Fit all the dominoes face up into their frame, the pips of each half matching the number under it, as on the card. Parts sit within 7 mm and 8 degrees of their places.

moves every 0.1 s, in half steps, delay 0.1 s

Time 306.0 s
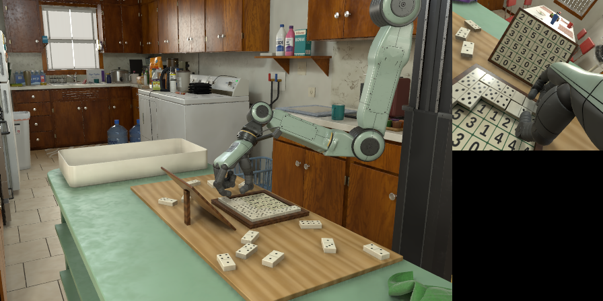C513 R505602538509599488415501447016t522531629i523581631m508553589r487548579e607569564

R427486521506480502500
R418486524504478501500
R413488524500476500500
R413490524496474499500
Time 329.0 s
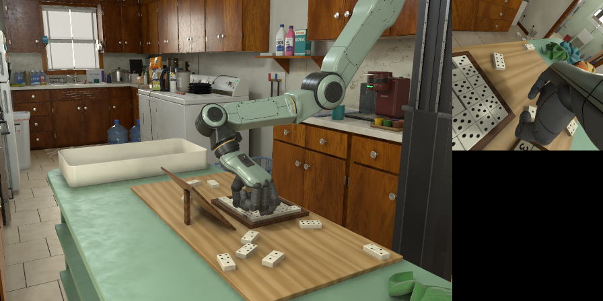C513 R516600492499600500580501440016t522531629i523581630m508552590r487548579e566525540

R488506444489480506500
R488506454490484505500
R490506466492488505500
R492508476494490504500
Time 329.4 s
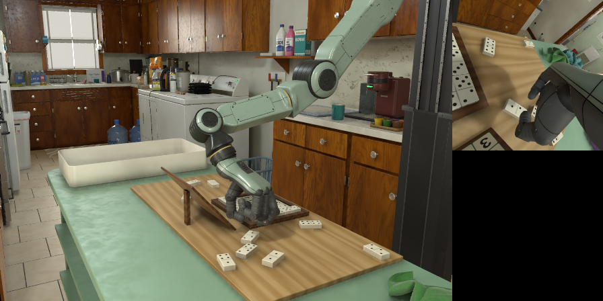C513 R513601478495599490589500454016t522531629i523581630m508552590r487548579e559516531

R496504488
hold
hold
hold
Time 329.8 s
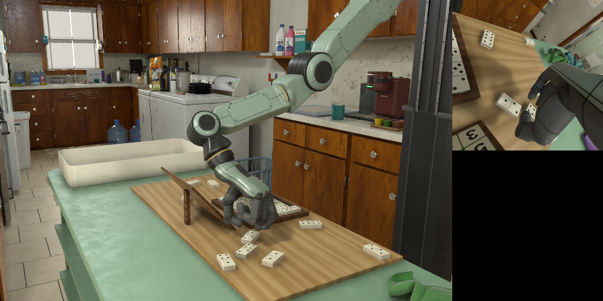C513 R512602475493599488591501458016t522531629i523581630m508552590r487548579e556512528

hold
R506518517
R511534532
R511534528
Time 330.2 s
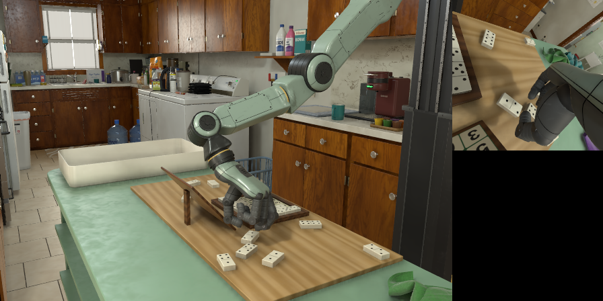C513 R513604476493599488591501458016t522531629i523581630m508552590r487548579e557513529

R505524515
R502514505
hold
hold
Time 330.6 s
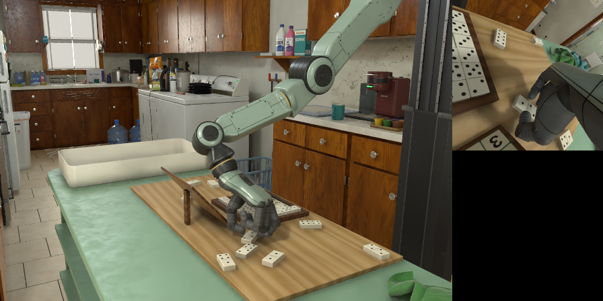C513 R514609480493599487591501458016t522531629i523581630m508552590r487548579e557514531

Rt500502500i500498500
Rt500505500i501495500
hold
Ri501495500
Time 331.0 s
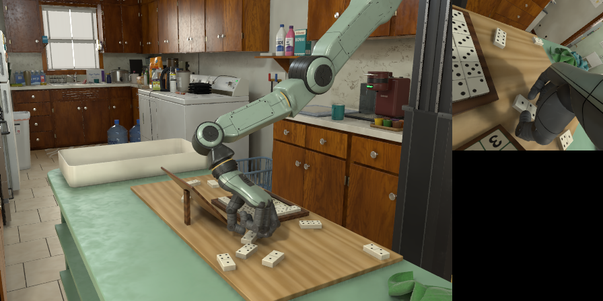C513 R514609480493599487591501458013t522533629i523579631m508552590r487548579e557514531

Ri501495500
Rt500498499i500499499
Rt500500498i500498498m500500498r500500498
Rt500503498i500497498m500499496r500500496
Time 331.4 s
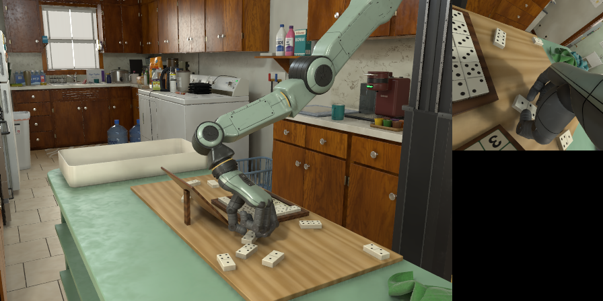C513 R514609480493599487591501458010t522535629i524575631m508552590r487548579e557515531

R500498500t500503499
R500484500t500504499i500496499m500500496r500500496
R501470503500502500500i501495499m500500496r500500497
R501464509500510500500m500500496r500500497
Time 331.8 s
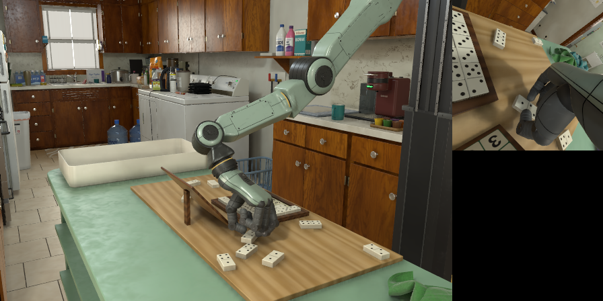C513 R514608480493599487591501458009t522535629i524575630m508552585r487548575e558516531

R502464518500520500500t500504498m500500496r500501497
R501470524500528500500
R502480529501532498500m500500496r500501497
R503486531501536498500
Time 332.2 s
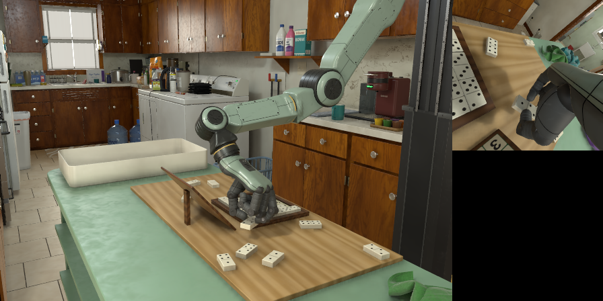C513 R514600484491599488584501446009t522535629i524575631m508552580r487549571e567525538

R503490531500538500500m500501497r500501497
R503494531500538500500
R503496531500536500500
R502498533500536500500m500501499r500501499
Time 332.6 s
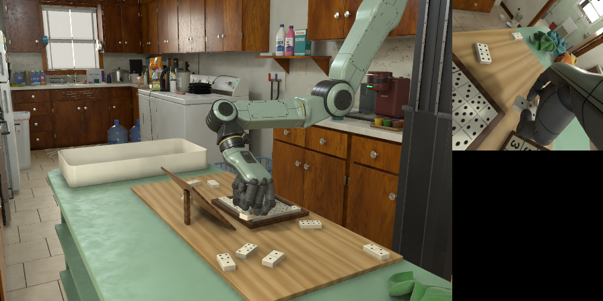C513 R515598491489599492565501424010t522535629i524575631m508553577r487550568e577532546

R500500532500536500500
R503500531500536500500
R503498531500536500500
R503498531500536500500
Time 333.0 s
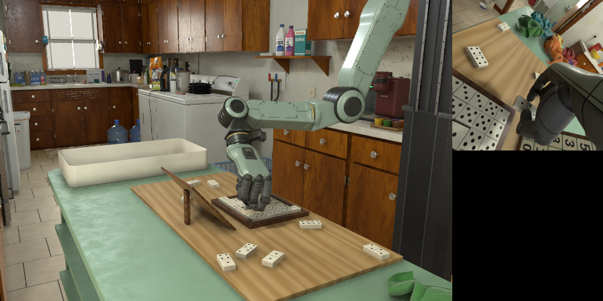C513 R515597498487599495541501409010t522535629i524575631m508554576r487551567e587538553

R503500531500536500500i501494497
R503500531500536500500
R501500530500536500500
R501500530502536501500
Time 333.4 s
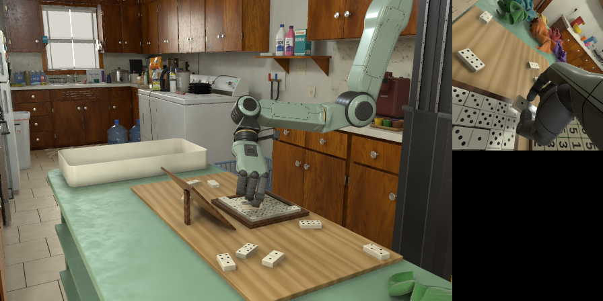C513 R515597505487599498514500401010t522535629i524575631m508554576r487551567e597541557

R503500531501536503500
R503502531499536502500
R502502533500538500500
R503500531502538501500
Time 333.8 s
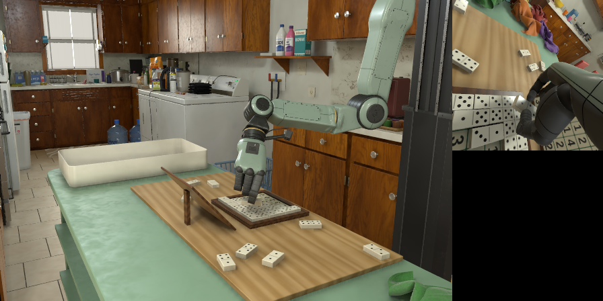C513 R516597512486599502486500401010t522535629i524575631m508554576r487551567e607543560

R503502531502536501500
R501502530500536500500
R503502531500536500500
R503504531502536501500
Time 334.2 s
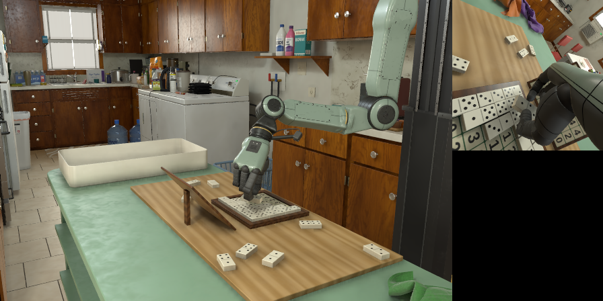C513 R516598520488599506458501409010t522535629i524575631m508554576r487551567e615544562

R502504533502536501500
R503504531502536501500
R503504531500536500500
R502506529500534500500
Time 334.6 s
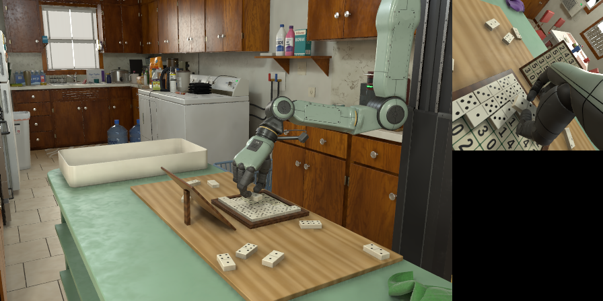C513 R517598527491599510434501425010t522535629i524575631m508554576r487551567e623544564

R502508527502532501500
R502508522502526501500
R501508520502522501500
R501510515502518501500
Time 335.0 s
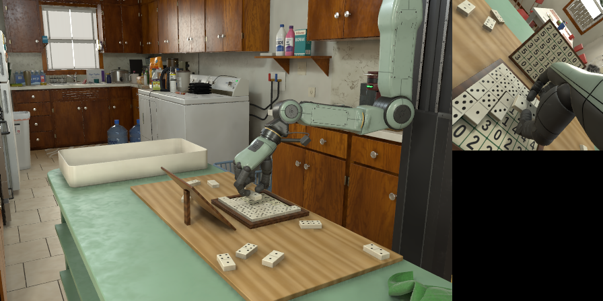C513 R518600533493599511418501443010t522535629i524575631m508554576r487551567e628544565

R501510509500512500500
R502508505500506500500
hold
hold
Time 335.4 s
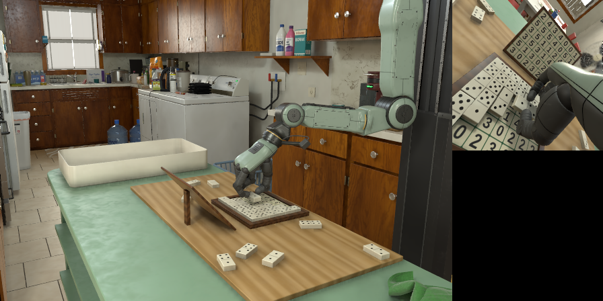C513 R518602536495599512412501452010t522535629i524575631m508554576r487551567e629544565

hold
R498500499496502500500
R496502499492502499500
R498508499494502500500
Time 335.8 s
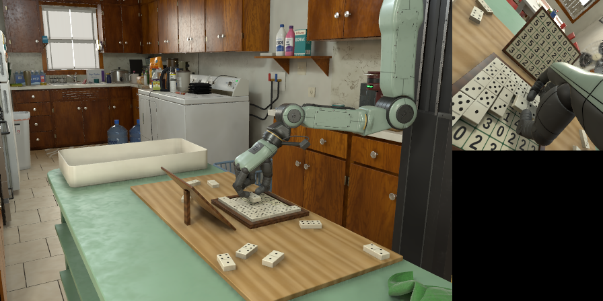C513 R518602535494599510412500452010t522535629i524575631m508554576r487551567e629544565

R500514500
R502514494
R500510489
R499508491
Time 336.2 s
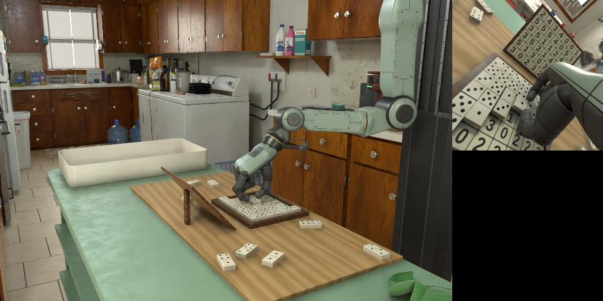C513 R518605534494599508412499453010t522535629i524575631m508554576r487551567e629544565

R499508497
hold
R500500500t500502499i500495497
Rt500501500i500498499
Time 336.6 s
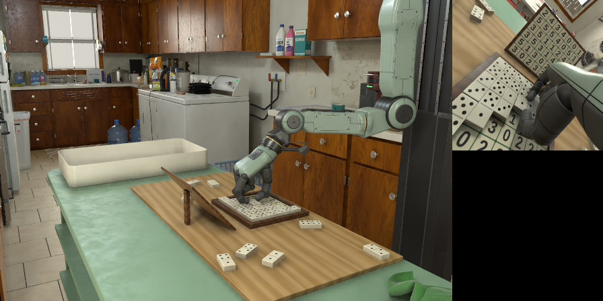C513 R517606534495599508412499453010t522535629i524575631m508554576r487551567e629544565

R500496500t500499500i500501500
R500488500
R500484500i500502500
R502490501t500497500i499505500m500499505r500498504
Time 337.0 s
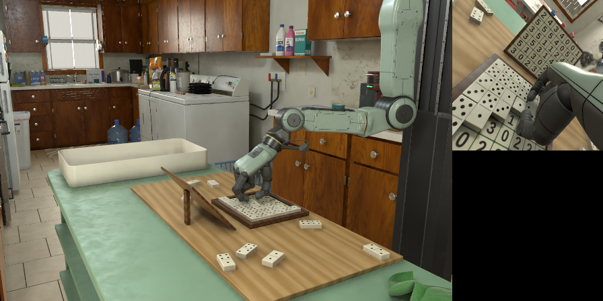C513 R517604534494599508412499453011t522534629i524576631m508554576r487551567e629544565

R500496500t500497500i499505500m500500507r500497507
Rm500500507r500498509
Rm500500507r500499507
R501498498m500499506r500500505
